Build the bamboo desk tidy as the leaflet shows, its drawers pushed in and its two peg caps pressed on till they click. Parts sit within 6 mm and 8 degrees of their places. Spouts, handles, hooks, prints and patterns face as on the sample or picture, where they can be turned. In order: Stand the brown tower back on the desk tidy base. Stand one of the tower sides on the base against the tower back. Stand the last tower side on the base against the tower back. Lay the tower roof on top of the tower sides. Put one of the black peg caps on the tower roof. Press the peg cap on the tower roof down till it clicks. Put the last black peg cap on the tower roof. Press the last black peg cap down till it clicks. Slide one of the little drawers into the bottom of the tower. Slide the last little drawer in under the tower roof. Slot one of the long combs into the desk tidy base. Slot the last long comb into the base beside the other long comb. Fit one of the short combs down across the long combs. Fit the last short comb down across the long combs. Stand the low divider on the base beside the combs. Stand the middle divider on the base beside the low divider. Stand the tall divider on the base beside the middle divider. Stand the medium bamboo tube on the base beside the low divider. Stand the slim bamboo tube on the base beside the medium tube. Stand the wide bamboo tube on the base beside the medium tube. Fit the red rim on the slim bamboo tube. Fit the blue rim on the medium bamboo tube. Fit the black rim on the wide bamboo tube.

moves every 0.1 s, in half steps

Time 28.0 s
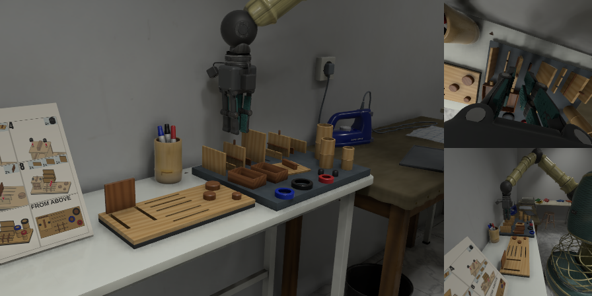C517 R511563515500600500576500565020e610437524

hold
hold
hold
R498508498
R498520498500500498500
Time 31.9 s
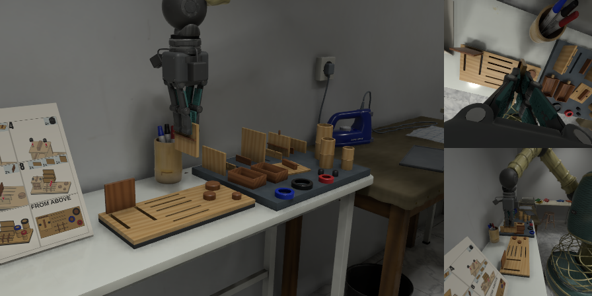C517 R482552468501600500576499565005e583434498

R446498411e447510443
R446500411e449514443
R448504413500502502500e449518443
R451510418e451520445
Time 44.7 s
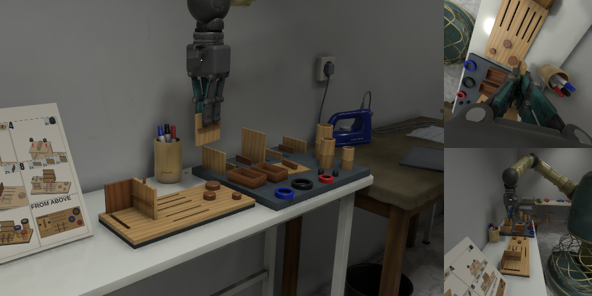C517 R492550479501600500418500558005e595450525

R435502419498434500500e426534469
R437504417498434500500e426536465
R437504417500432500500e427540461
R435502417500432502500e429540456
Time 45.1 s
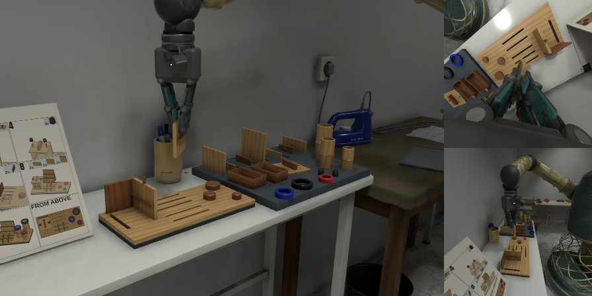C517 R478551461501600500401501511005e578458517

R435502419500432502500e430540454
R435502419500432500500e432540450
R437506421500434500500e433542445
R440512422498438500500e439542445
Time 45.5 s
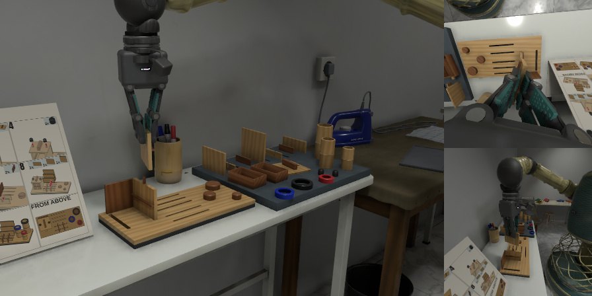C517 R464551444501600500408501461005e563467505

R452530439498450502500e449544455
R465552457500464502500e461544468
R480570477500480502500e471546484
R493578491500492502500
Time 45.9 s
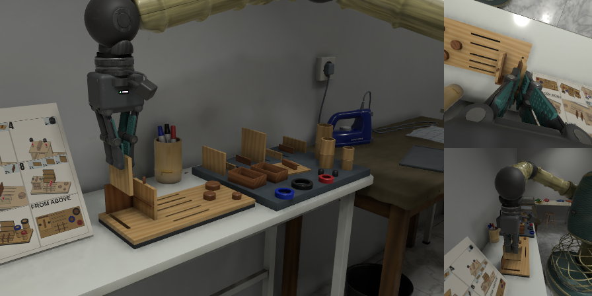C517 R456561433501600500423501437005e553477497

R500562500
R502536502
R502516500500500500500
hold
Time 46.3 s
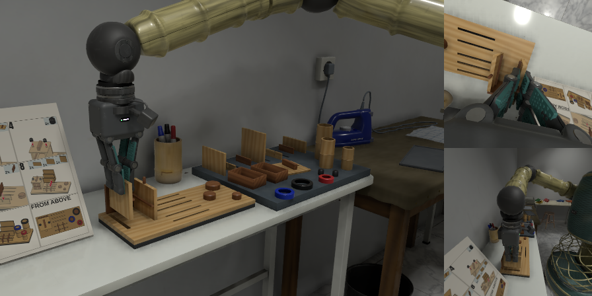C517 R456571433500600500423500436005e552481497

hold
hold
hold
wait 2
R498506498507498505500
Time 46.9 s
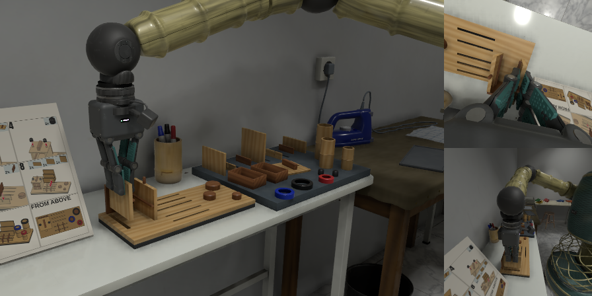C517 R456571433500600500423500436005e552481497

R495514497514498510500
R497514496509500509500
R500510500
R500506502500500502500e499508504
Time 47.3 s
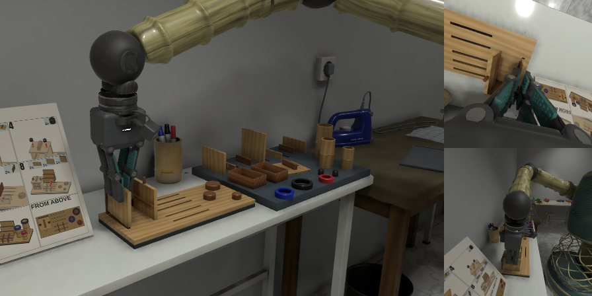C517 R456574433495600506424500436005e551478495

R498504498
R497504496
R497506496
R501504496
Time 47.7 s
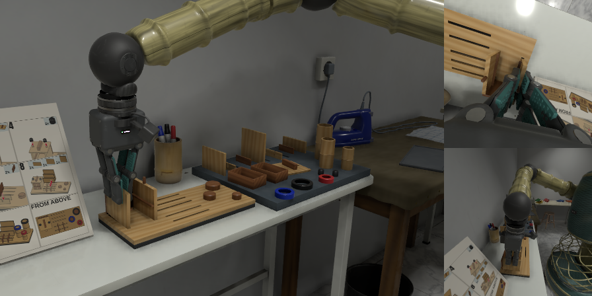C517 R455575432495600507424500435005e551480495

R503504495498500498500
R502506500493500495500
R499506504491500493500
R497508505491500493500
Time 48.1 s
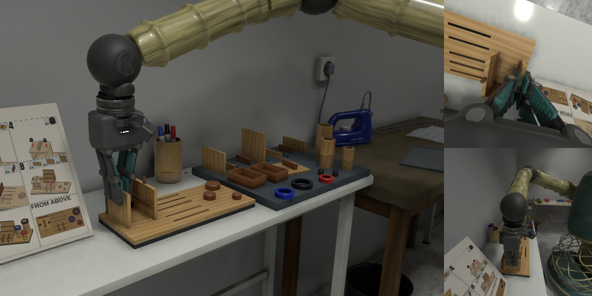C517 R455576433498600502424500435005e551482496

R497510505493500495500
R498508502
R500506500
R500504500
hold
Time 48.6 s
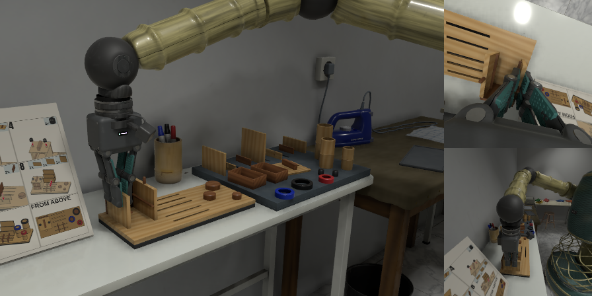C517 R455577433500600500424500435005e550484497

hold
R500508500
R500514500
R498516500
R500518500
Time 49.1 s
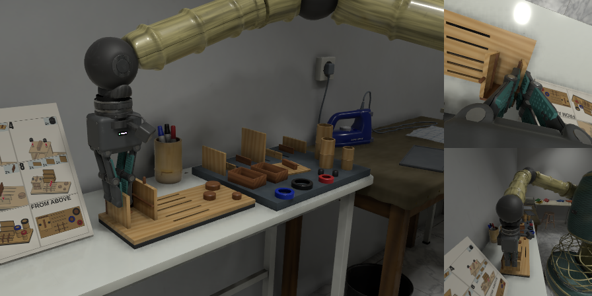C517 R455577433500600500424500436005e550485497

hold
hold
R500512500
R500506500
R500504500
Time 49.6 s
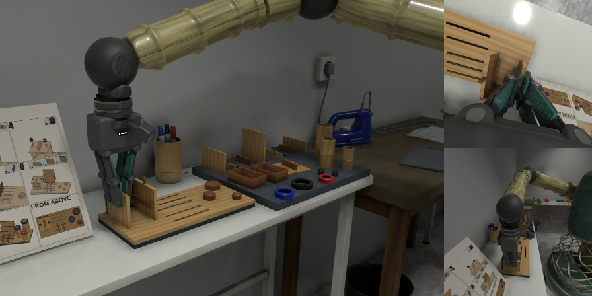C517 R455577433500600500424500436005e550484497

hold
hold
R500504500500500500510
R500504500500500500509
hold
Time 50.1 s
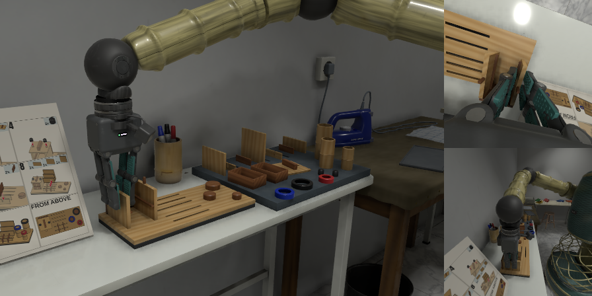C517 R455577433500600499424500436015e550485497

hold
hold
hold
R500486500502500500511e502498502
R500470500
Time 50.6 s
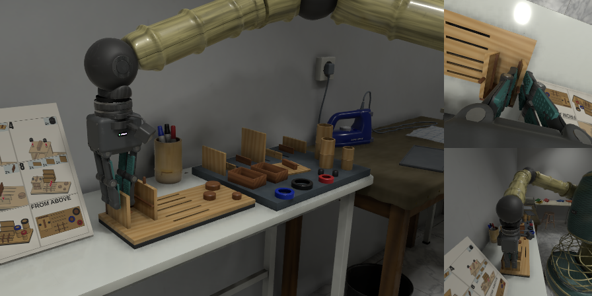C517 R455576433500600500424500436017e550484497

R500452500500500500500
R502440502
R514442510
R528458522e527474528
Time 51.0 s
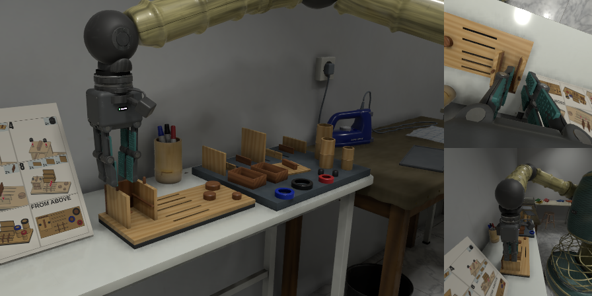C517 R456565434500600500424500436026e553478498

R547480541500502500500e540480551
R566498559500504500500e553484567
R577506565500506500500e561482572
R579510567e565484571
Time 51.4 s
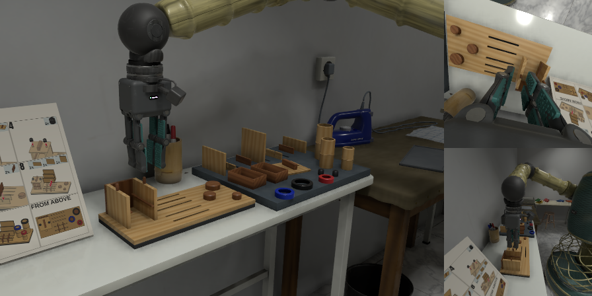C517 R469563445499600500422500438026e564473511

R579512567500504498500e567486569
R579514569500506498500e569490566
R579512569e572492564
R579512567500504498500e574492560
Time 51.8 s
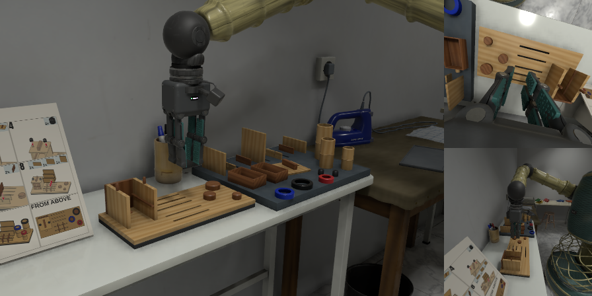C517 R486566460499600500420500440026e579471525

R579512567500506498500e575494557
R579512567e577496555
R579512569500504498500e581498552
R579512567500504498500e583500550
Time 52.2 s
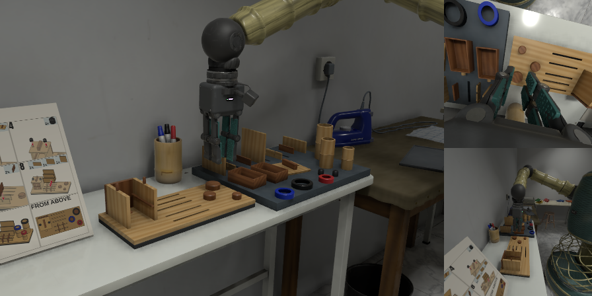C517 R501568472500600500418500442026e597470538

R579512567500504500500e584502546
R579512567502506500500e588502543
R579512567e589504539
R577512567500504498500e591506537
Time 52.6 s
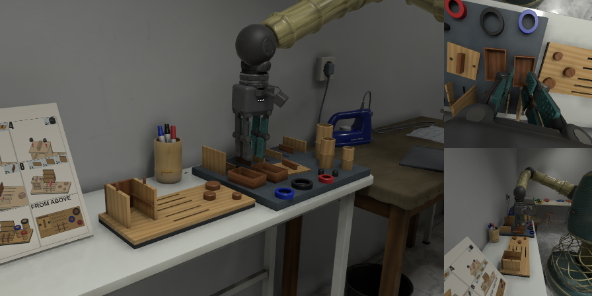C517 R521571489499600500416499446026e616470548

R577512567500504498500e592510534
R579512567500506498500e594512530
R574512564e591512525
R567510556502504498500e582512520
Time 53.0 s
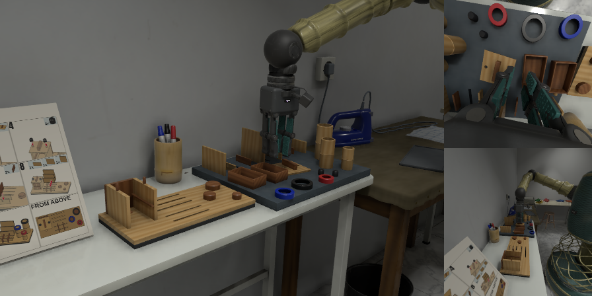C517 R538574503500600499414499449026e637473555

R549508541
R532508525500502500500
R514504512
hold
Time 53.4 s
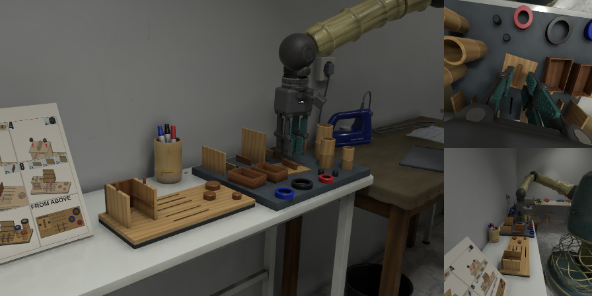C517 R545576510499600499413499450026e647475557

hold
hold
R500500500
hold
hold
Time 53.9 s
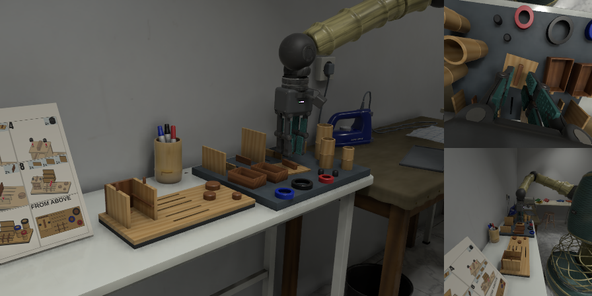C517 R545576510500600500413500450026e647474557

R502508498
R503520495502500500500
R502530498
R502534498
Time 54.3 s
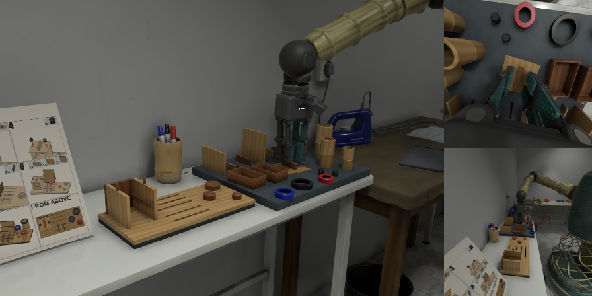C517 R546579509500600501413500450026e646475557

R502528498e495518505
R500518498500500502500
R500508500
R500502500
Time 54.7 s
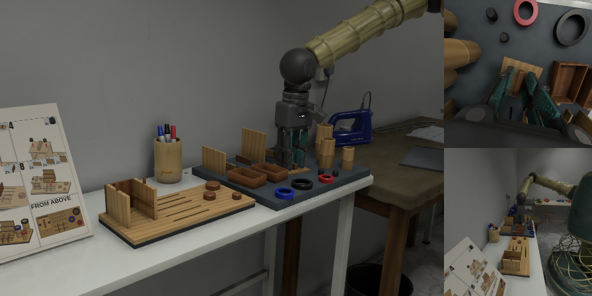C517 R546584509499600501413500450026e645478558

hold
hold
R500500500500500500474
hold
hold
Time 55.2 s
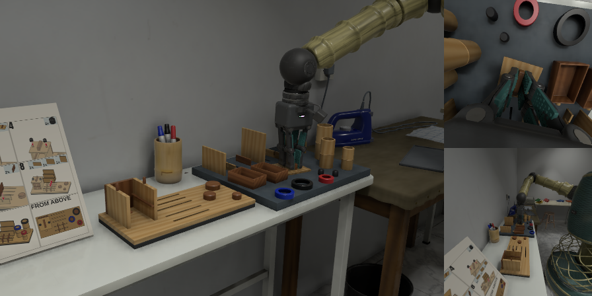C517 R546584509499600500413500450009e645478558

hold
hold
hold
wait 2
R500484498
